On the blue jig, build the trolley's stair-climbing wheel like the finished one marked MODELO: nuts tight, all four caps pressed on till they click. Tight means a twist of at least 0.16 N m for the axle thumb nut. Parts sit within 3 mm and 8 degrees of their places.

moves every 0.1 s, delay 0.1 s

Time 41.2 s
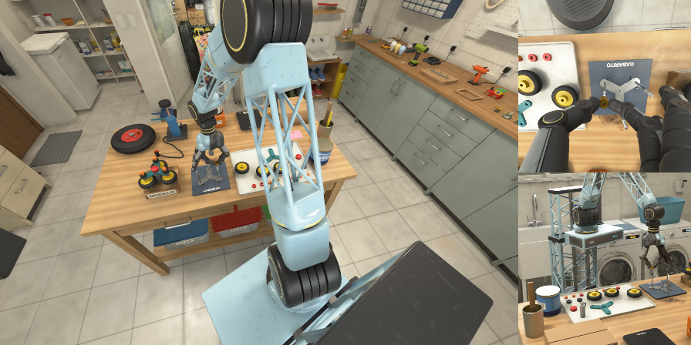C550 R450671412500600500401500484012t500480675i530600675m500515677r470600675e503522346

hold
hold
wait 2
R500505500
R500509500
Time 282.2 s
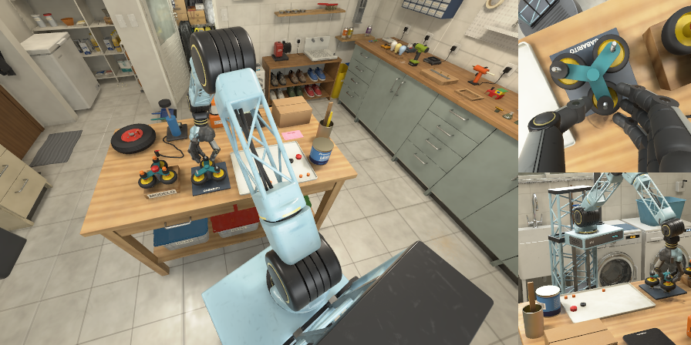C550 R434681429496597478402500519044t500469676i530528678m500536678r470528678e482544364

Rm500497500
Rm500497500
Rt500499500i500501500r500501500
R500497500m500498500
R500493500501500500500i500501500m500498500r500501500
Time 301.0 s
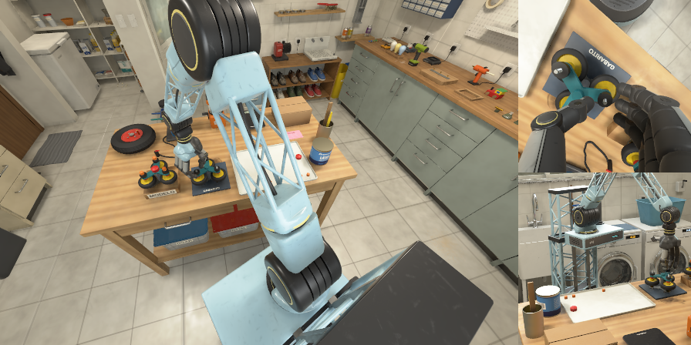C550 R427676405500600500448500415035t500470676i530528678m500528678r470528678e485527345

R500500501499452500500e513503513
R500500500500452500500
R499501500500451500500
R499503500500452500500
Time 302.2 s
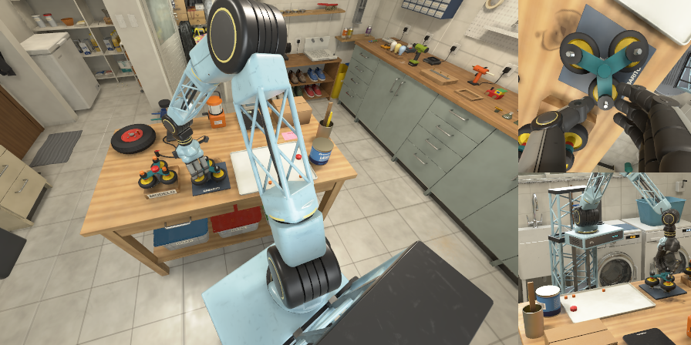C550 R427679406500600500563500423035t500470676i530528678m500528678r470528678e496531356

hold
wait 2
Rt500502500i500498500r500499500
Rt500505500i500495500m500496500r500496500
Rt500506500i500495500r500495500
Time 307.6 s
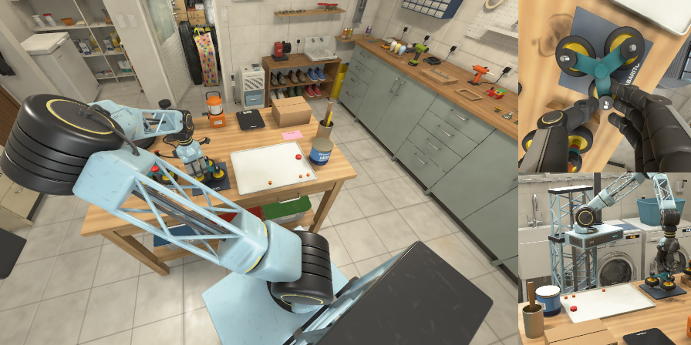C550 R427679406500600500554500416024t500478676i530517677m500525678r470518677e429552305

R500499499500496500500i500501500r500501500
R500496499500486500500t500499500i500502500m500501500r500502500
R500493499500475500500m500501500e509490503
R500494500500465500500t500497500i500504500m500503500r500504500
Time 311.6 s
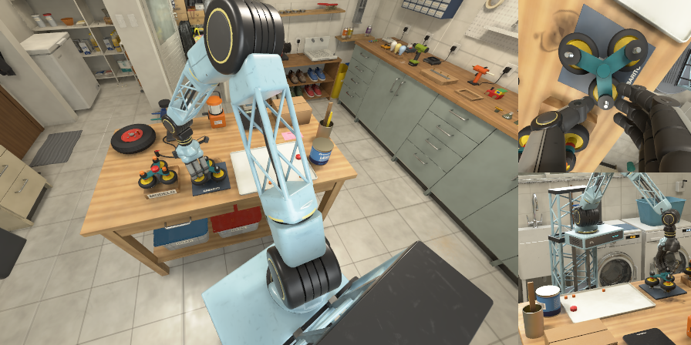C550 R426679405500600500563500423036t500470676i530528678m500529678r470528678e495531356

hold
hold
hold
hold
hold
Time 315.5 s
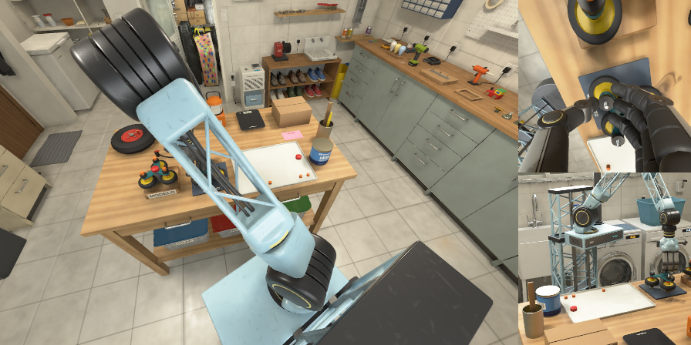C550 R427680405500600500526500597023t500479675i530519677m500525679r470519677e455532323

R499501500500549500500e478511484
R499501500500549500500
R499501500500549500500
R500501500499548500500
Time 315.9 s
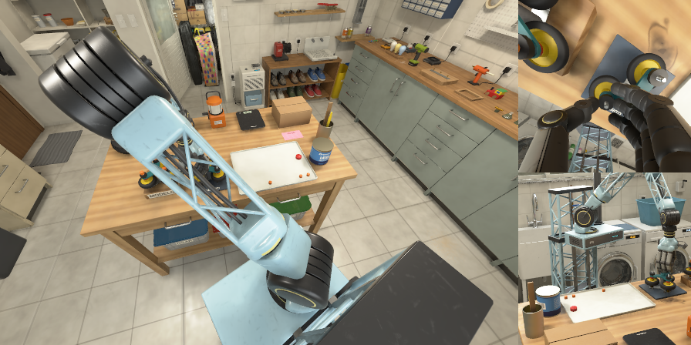C550 R427679405500600500584500554023t500479675i530519677m500525679r470519677e447537317

R500501500499548499500
R500501500500547499500t500505498m500491497
R500501500500547500500e478517485
R500501500500547500500
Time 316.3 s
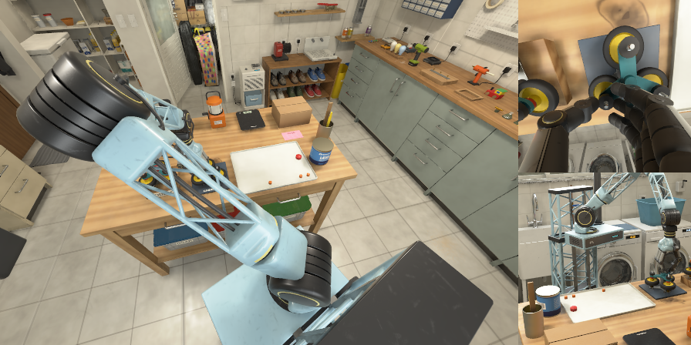C550 R426679405500600500599500485023t500478675i530519677m500524679r470519677e438543311

R500501500500546500500
R501501500500546500500t500506498i500499500
R501501500500546500500t500507498m500491497r500499500
R501501500499533499500
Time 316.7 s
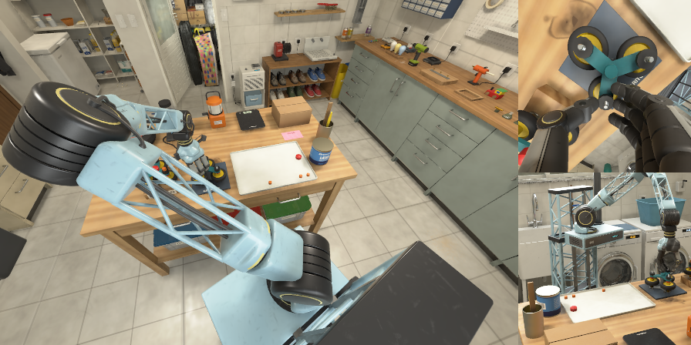C550 R427680405500600501566501425023t500478675i530518677m500524678r470519677e431550306

R501501499499514499500
hold
R500501499
R500501499500499500500t500506498m500492498
R500501499500500500500t500503499m500497499
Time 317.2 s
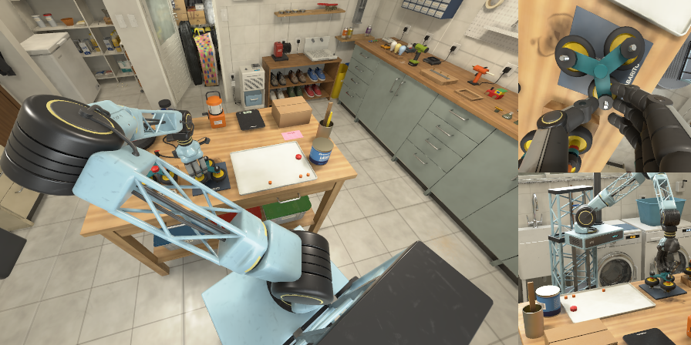C550 R427680406500600500555500417023t500478676i530518677m500524678r470518677e429552305

R500500499500501500500t500499500m500501500
Ri500501500r500501500
R501500500500498500500t500499500
R501497500500489500500t500499500i500502500m500501500r500502500
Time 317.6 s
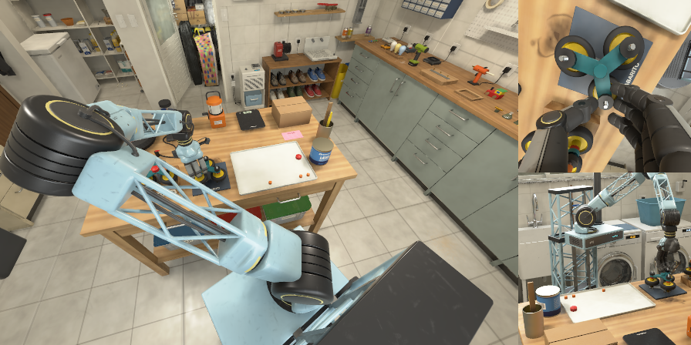C550 R427679405500600500555500416025t500477676i530518677m500525679r470518677e429552305

R500494500500479500500t500498500i500503500m500502500r500503500e508491502
R500493499500468500500t500494500i500507501m500505500r500507501e512487505
R500495499500459500500t500494500i500508501r500507501e516483509
R500497500500454500500m500502500r500506501e519482511
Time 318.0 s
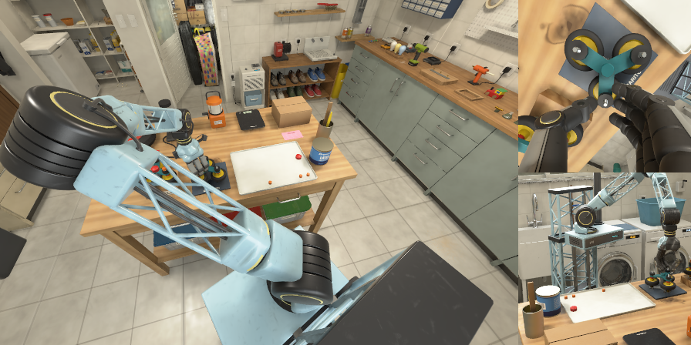C550 R427677405500600500586500449034t500472676i530524678m500529679r470524677e435546308

R500498500500453500500m500499500r500504501
R500499499500453500500i500502500
R500499499500454500500t500499500
R500499499500454500500i500501500r500501500e518488512
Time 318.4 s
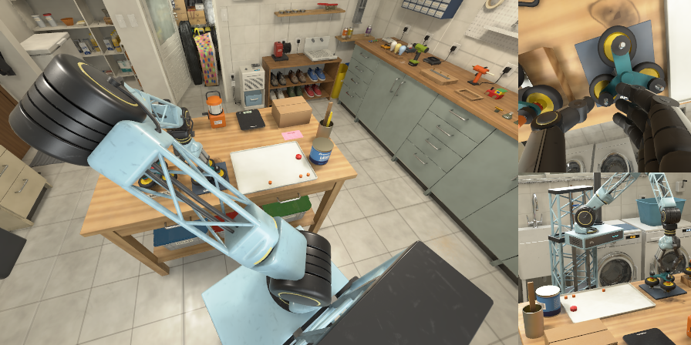C550 R427677405500600500600500509035t500470676i530528678m500529679r470527678e443539313

R500500499500453500500
R501500499499452500500
R501499500499452500500
R501499500500452501500e518490513
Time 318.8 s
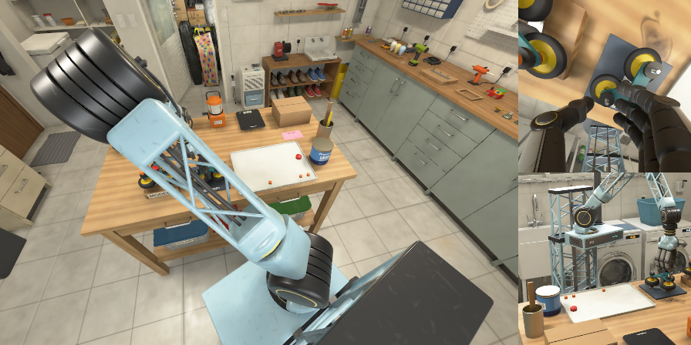C550 R427677405501600500562500579036t500469676i530528678m500528679r470528678e451534319

R501500499500451501500
R501500499500451500500
R501500500500452500500
R501499500500452500500
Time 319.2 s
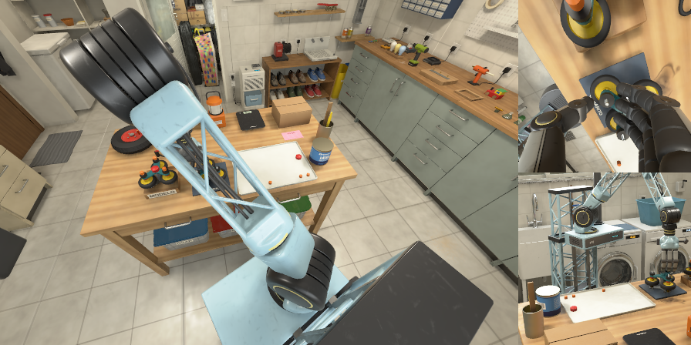C550 R427677404500600500502500600036t500469676i530528678m500528679r470528678e459530324

R502500500500451500500
R501500501499451500500
R501500501499452500500
R501500501500452501500e515497512
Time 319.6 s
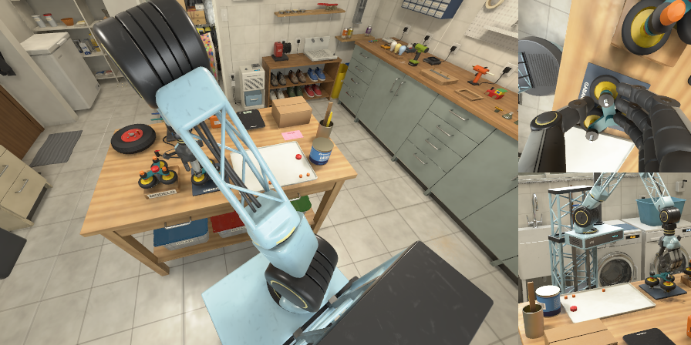C550 R427677405501600500434500575036t500469676i530528678m500528679r470528678e467528331

R501499501500452501500
R500499500500451500500
R500500501500451500500
R500500501500452500500
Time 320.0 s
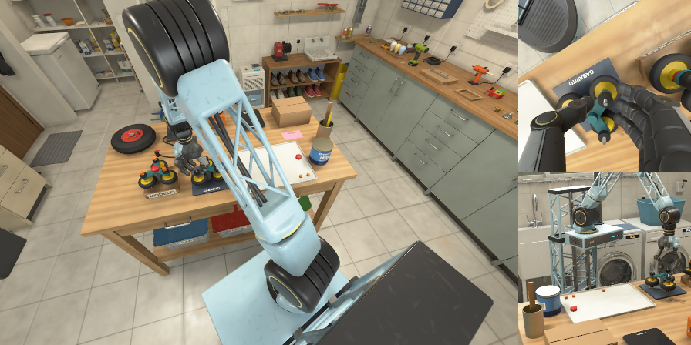C550 R427677405500600500401500511036t500469676i530528678m500528679r470528678e474527336

R500500501500452500500
R500500501500451500500
R500500501500451500500
R500500501500452500500
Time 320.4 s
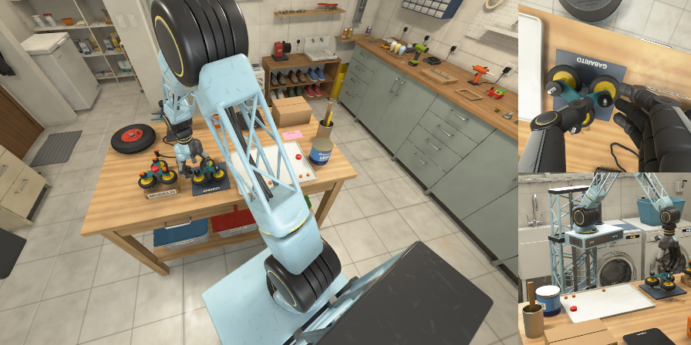C550 R427677405500600500419500441036t500469676i530528678m500528679r470528678e481527342

R500500500500452500500e514501512
R499500500500452500500
R499500500499451500500
R499500501499451500500
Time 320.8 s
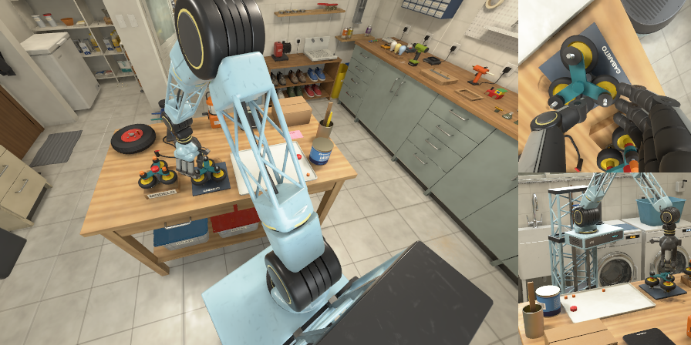C550 R427677405500600500480500402036t500469676i530528678m500528679r470528678e488528348

R500502501500452501500
R499504500500454501500e512504512
R499507499500462500500e508506512
R499507499500473500500e510507514
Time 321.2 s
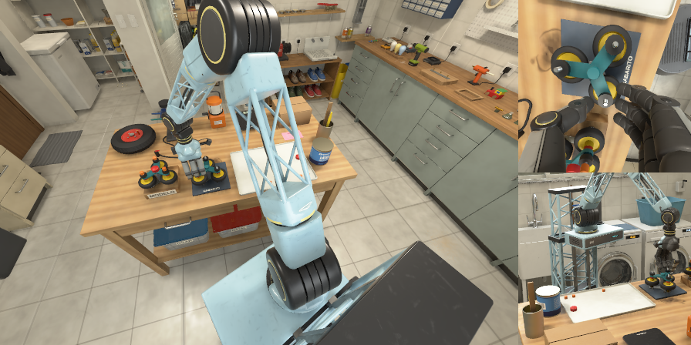C550 R427678405500600500548500412036t500469676i530528678m500528679r470528678e493530354

R500504500500487500500e508505510
R501501500500496500500e503502503
hold
hold
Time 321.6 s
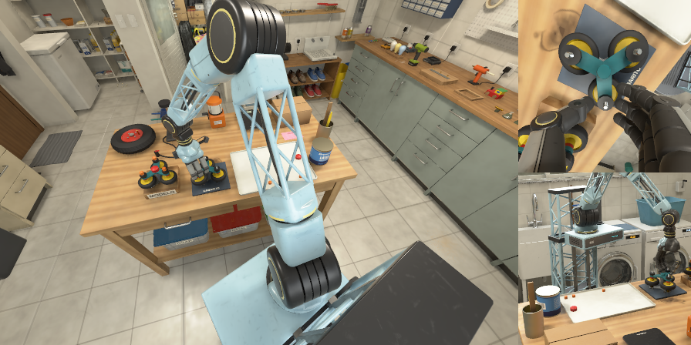C550 R427680405500600500564500423036t500469676i530528678m500528679r470528678e495531356

hold
hold
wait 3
Rt500502500i500498500m500496499r500497500
Rt500505500i500495500m500494499r500495500
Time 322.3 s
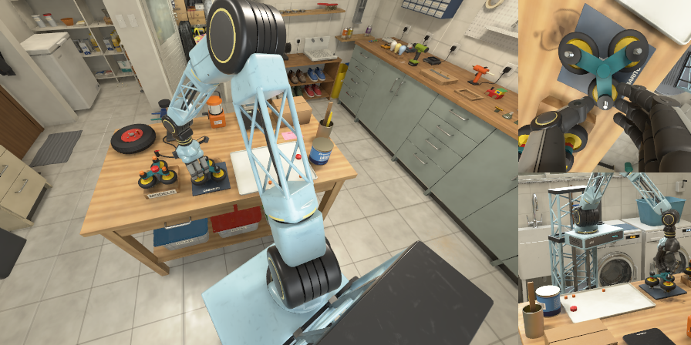C550 R427680405500600500563500423035t500470676i530528678m500528678r470528678e495531356

Rm500494500r500495500
Rt500505500i500495500m500495500r500495500
Rt500505500i500495500m500501500r500495500
Rt500501500i500501500m500499500r500499500
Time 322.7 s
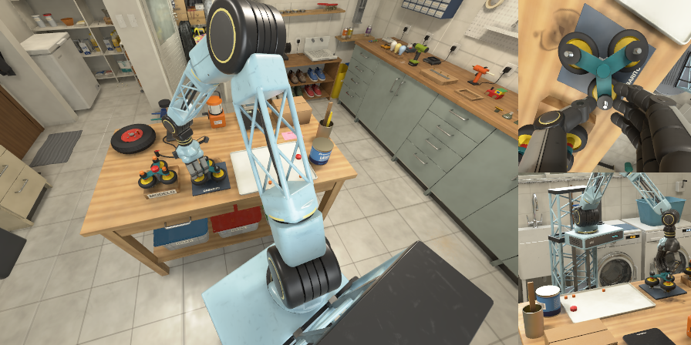C550 R427679405500600500563500423025t500475676i530522678m500524678r470522678e495531356

Rt500505498i500499499m500495498r500498499
Rt500511496i500496498m500491497r500496498
R500500500500506500500t500513495i500494498m500490497r500495498
R500500500500525500500t500513495i500494498m500489497r500494498
R501500500500542500500t500512496i500496499
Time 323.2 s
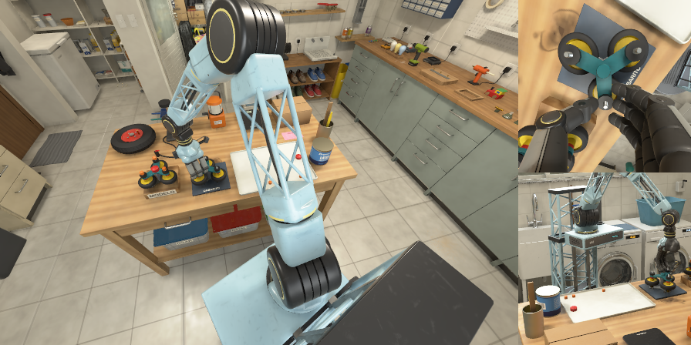C550 R427680405500600500557500418022t500478675i530518676m500524678r470517676e494531355

R501500500500548500500t500511496i500498500
R502500499500549500500r500499500
R502500499500550500500t500510497
R501500499500550500500t500509497
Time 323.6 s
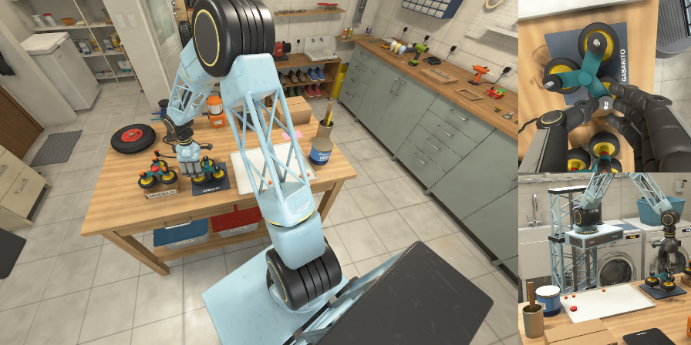C550 R427680406500600500488500401022t500479675i530515676m500524678r470514675e488529349

R501500499500549500500t500508498i500501501m500489498r500501501e480497484
R501500498500549499500m500490498
R501500498500549499500
R501501498500549500500t500507497m500491497r500501500
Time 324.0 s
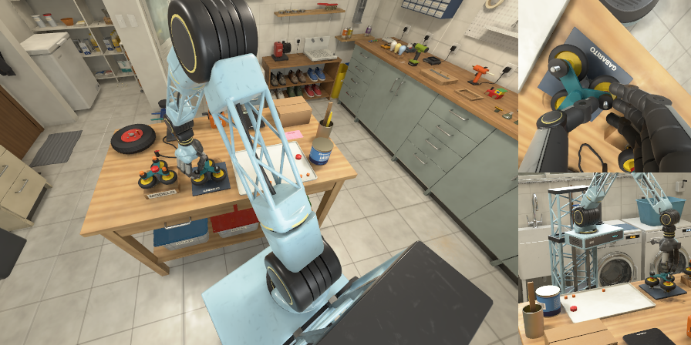C550 R427680406500600500418500443022t500478675i530516677m500523679r470515676e480528343

R501501498500550500500t500506498i500501500m500493498r500502500
R500501498500550500500t500504498i500502500
R500501498500549500500t500504499m500492498r500502501
R500500498499549500500t500505499r500501501
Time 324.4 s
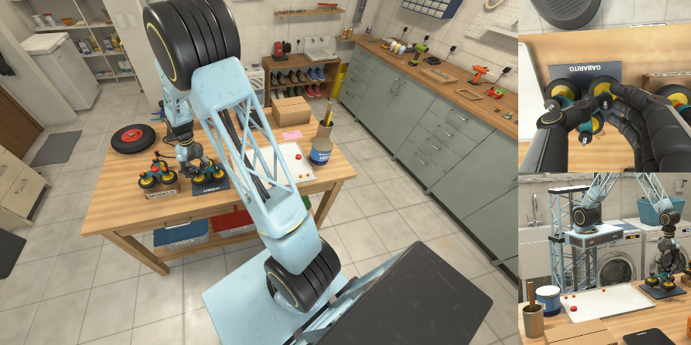C550 R427680405500600500400500505023t500477675i530517677m500523679r470517676e473528337

R500501498499549500500t500507498i500499500m500491498r500499500e481503485
R500501498500549499500
R499501497500549499500
R499501498500549500500t500505498m500492497
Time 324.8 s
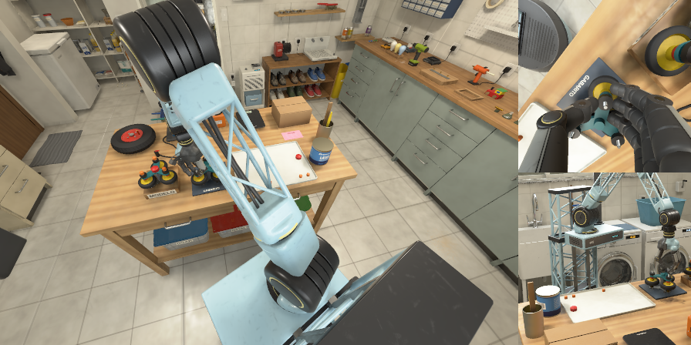C550 R427680405500600500430500571022t500478675i530517677m500524679r470516677e465529331

R499501498500549500500t500504499i500501501m500492498r500500501
R499501498500549500500
R499501499499549500500t500503499i500501500r500501500
R499501499499549500500m500492498e478509485
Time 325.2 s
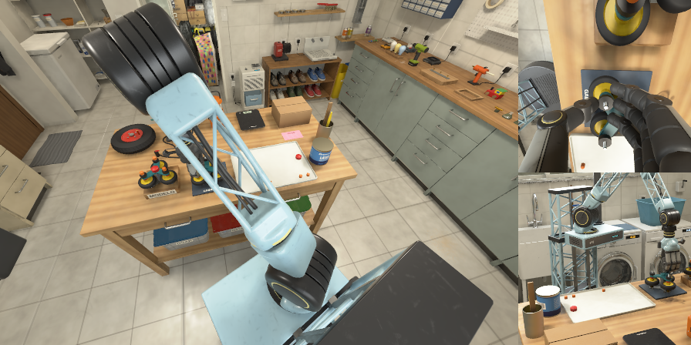C550 R427680405500600500497500600023t500478675i530518677m500525679r470517678e458532325

R499501499500549499500t500501500i500501500r500501500
R499501499500549499500
R500502500500549500500t500502499
R500502499500548500500
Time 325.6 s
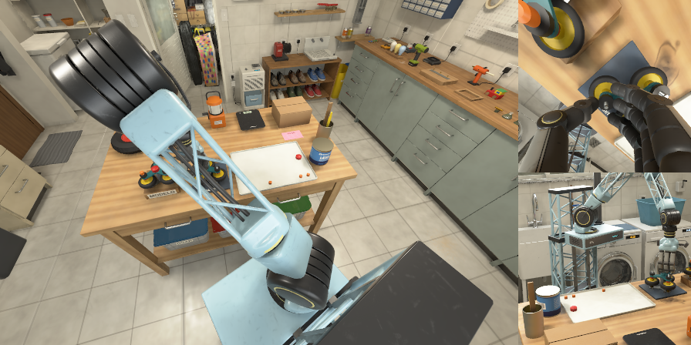C550 R427680405500600500565500576023t500478676i530518677m500525679r470517677e449536319

R499501499500547500500t500502499
R500501500499547500500
R500502500499547500500t500503500e478517486
R500502499500547499500t500503499i500499500m500490497
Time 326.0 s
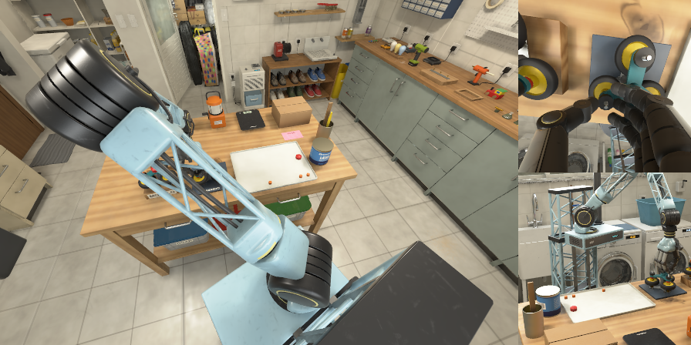C550 R427680405499600500599501514023t500478675i530519677m500524679r470517677e441541313

R499501499500547499500t500504499m500491497
R500502500500547500500m500492498
R500501500500533500500t500503499
R500501499499514500500i500501500
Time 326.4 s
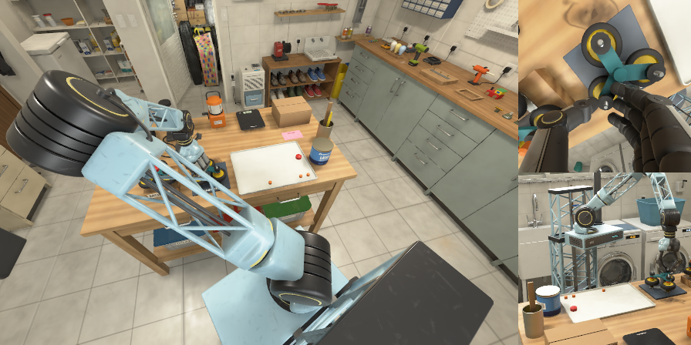C550 R427679405500600500585500448023t500478676i530518677m500524679r470517677e433547308

Rt500502499
hold
Rm500493498
R500501500500501500500t500501500m500497499
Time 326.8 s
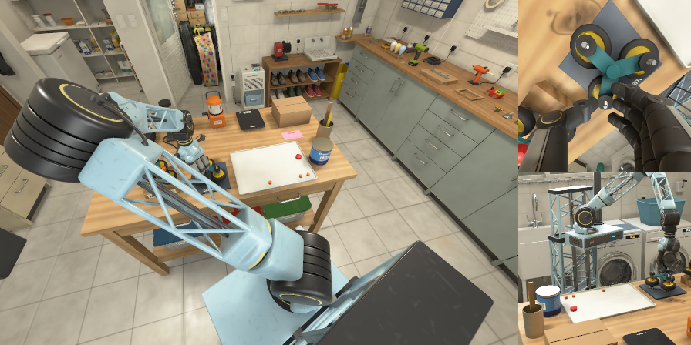C550 R427679405500600500582500443023t500477675i530519677m500524679r470517677e433547308

R500501500500502500500t500501500m500501500
Rt500499500r500501500
R500500500500498500500i500501500m500501500
R500497500500489500500t500498500i500502500r500502500
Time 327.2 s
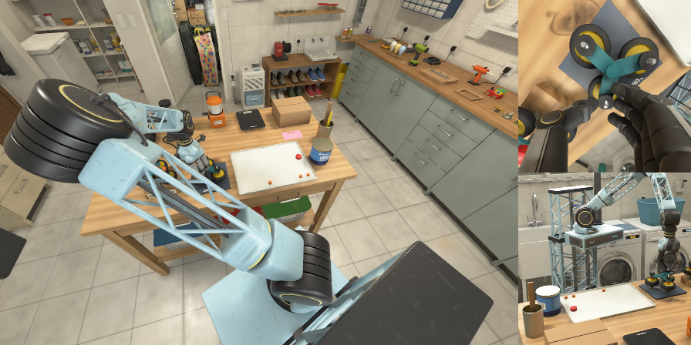C550 R427679405500600500582500442026t500476676i530519677m500526679r470518677e433547308

R500494499500479500500t500497500i500503500m500502500r500503500
R500493500500468500500t500494500i500507500m500505499r500507500e512488504
R500494500500459500500i500507500m500504499r500509500
R500497500500455500500t500496500i500506500m500502499
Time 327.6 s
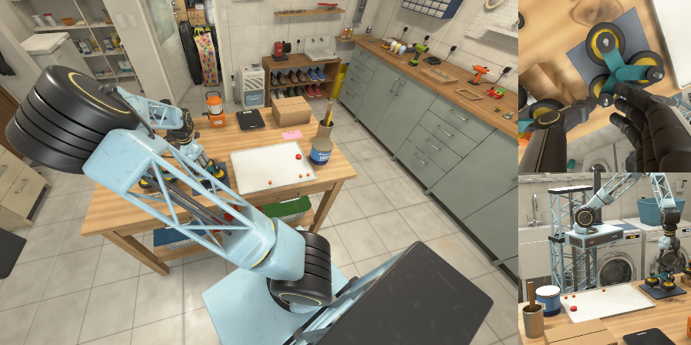C550 R426677405500600500599500484034t500472676i530525677m500529679r470524677e439542310

R501498499500453500500m500499499
R501499499500452500500i500502501m500499500r500502501
R500500499500452500500t500499500
R500500499500452501500
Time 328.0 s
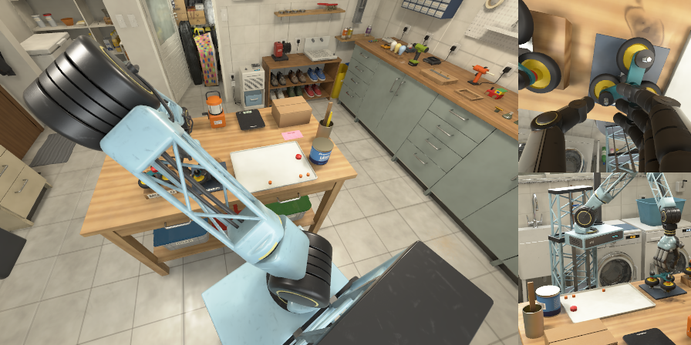C550 R427677405501600500585500553036t500470676i530529678m500529678r470529678e447536316

R501499500500451501500e518489512
R502499500500451500500
R501500499500452500500
R501500499500452500500
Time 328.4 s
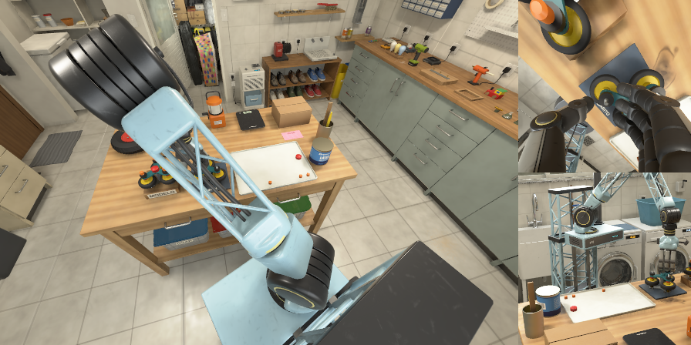C550 R427677404500600500526500596036t500469676i530529678m500529678r470529678e456532322

R501499500500452500500
R501499500500452500500
R501500500499452500500
R501500501500452500500
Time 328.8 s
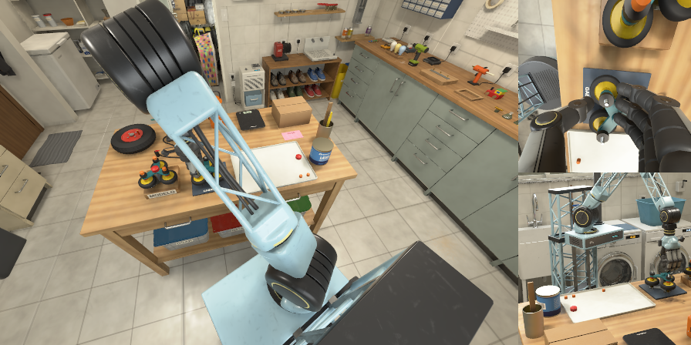C550 R427677404500600500455500589036t500469676i530529678m500529678r470529678e464529328

R500502500505451496500
R500504498511451492500e497496487
R499506497513458492500
R499508497512468494500
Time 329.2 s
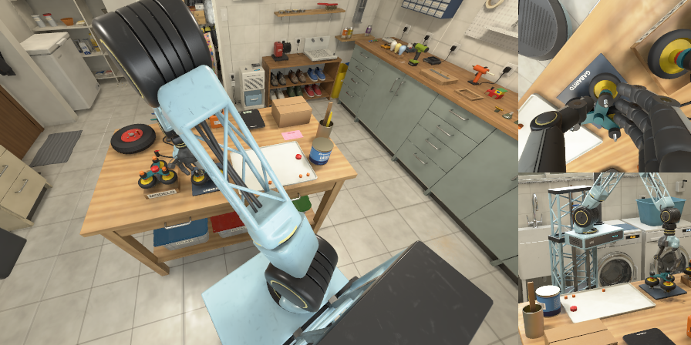C550 R428678405505599514408499539036t500469676i530529678m500529678r470529678e465527326

R501508499508482497500
R500507500
R500505500
hold
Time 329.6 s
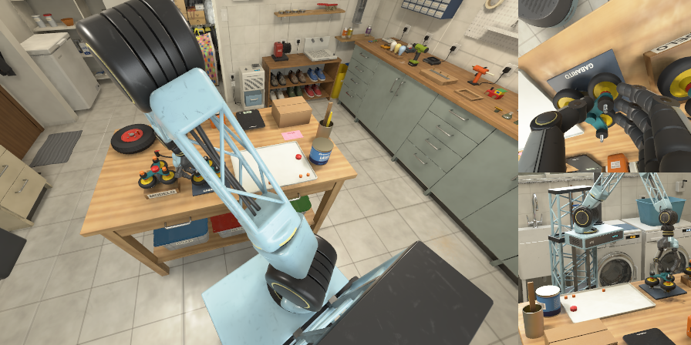C550 R427682404505597522403500523036t500469676i530529678m500529678r470529678e463527323

hold
hold
hold
hold
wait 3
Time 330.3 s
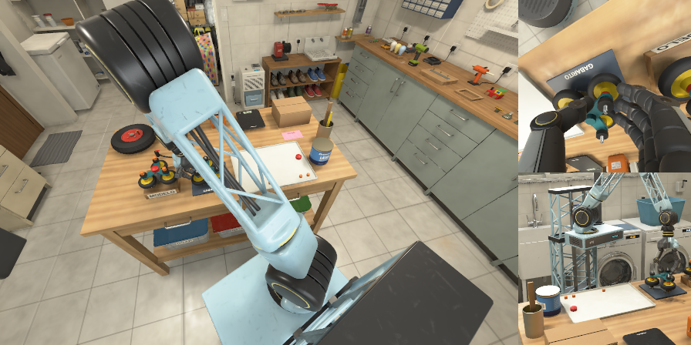C550 R427682404505597522403500524036t500469676i530529678m500529678r470529678e463527323

R500499500500501500500t500503500i500496500m500496500r500496500
R500500501500503500500t500505500i500494500m500494500r500494500
R500500501m500494500r500494500
Rt500505500i500494500m500494500r500494500
Rt500505501i500494500m500500499r500494500
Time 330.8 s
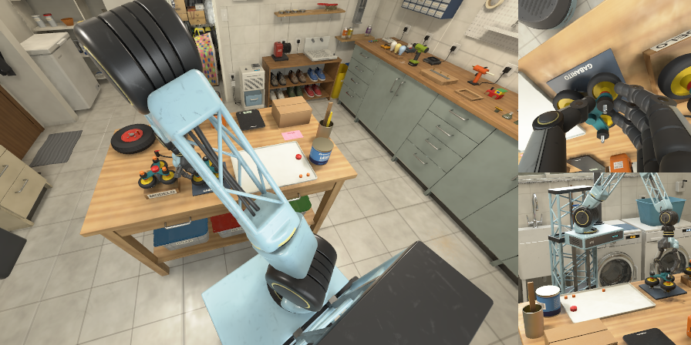C550 R427682405506597522404500526027t500473676i530523678m500524679r470523678e463527323

Rt500505500i500494500m500500499r500494500
R502500500t500499500i500494500r500494500
Ri500494500r500494500
R502500500i500494500m500499500r500494500
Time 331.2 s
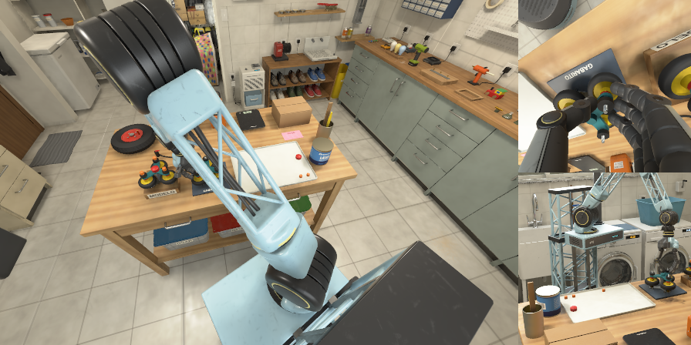C550 R428681404506597522404500526027t500476676i530516678m500526678r470516679e463527323

Ri500494500r500494500
R502500499i500494500r500494500
R502500499t500504499i500498499m500497499r500498499
R502500500t500512496i500496497m500492497r500496497
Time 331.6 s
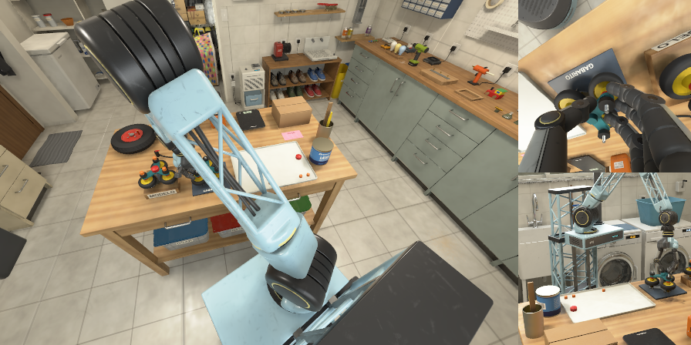C550 R428682404506597522404500526030t500474676i530509679m500528679r470509679e463527323

R502500500t500519493i500493496m500487496r500493496
R503500499t500518492i500492496m500486496r500492496
Rt500515494m500484496r500493498
Ri500496499m500482495
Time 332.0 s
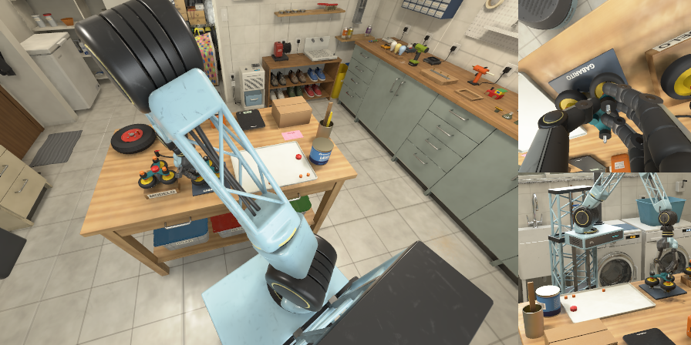C550 R429682404505597522404499526023t500483673i530502674m500529679r470502674e464527323

Rm500480495
hold
Rt500513495i500499500r500499500
Ri500499500m500479494
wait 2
Rt500514494i500499500m500478494r500499499
hold
R501500500500501499500
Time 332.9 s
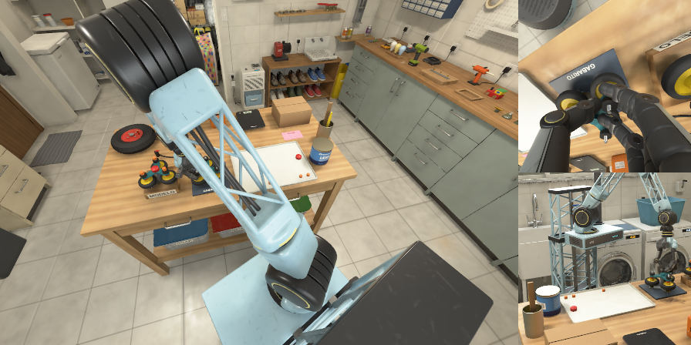C550 R429682404505597522404499527022t500484674i530498674m500530679r470498673e464527323

R500500500500506499500
R500500499500511500500
R499500499500514500500t500511495m500479494r500501501
R499500499500515499500t500505498i500503501m500482495r500503502
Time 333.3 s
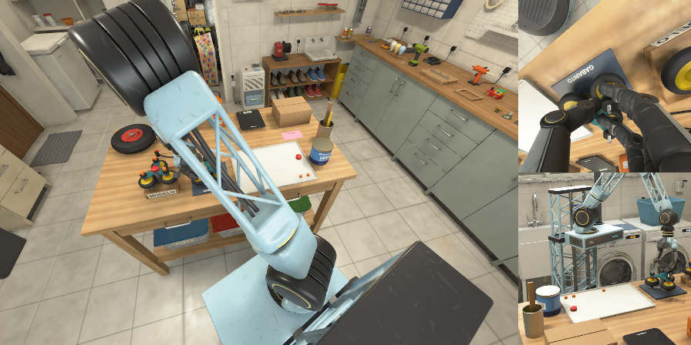C550 R429682404508597521408499540022t500484674i530498674m500530679r470498673e461528321

R499500499500515499500t500506498
R500500499499515500500t500509497i500501501m500481495r500501501
R500500499499515500500t500512496i500499500m500480495r500499500
R500500500500515499500t500514494i500497499m500479494r500497499
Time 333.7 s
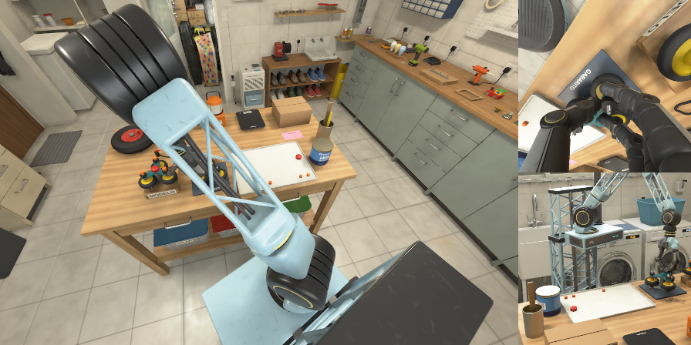C550 R428681403513598518419500559022t500483675i530500675m500529679r470500675e456530320

R500500499500515499500
R500500500500515500500t500515494i500497499m500477494r500497499
R500500500500515500500
R500500499500516500500t500515493m500477493
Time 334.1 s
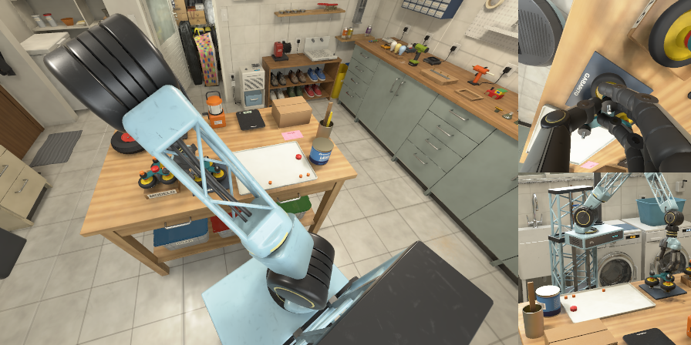C550 R428681403516598515434500575022t500484675i530497674m500530680r470497674e453533318

R499501500500516499500
R499501500500514499500e488508496
R500500500500509500500
hold
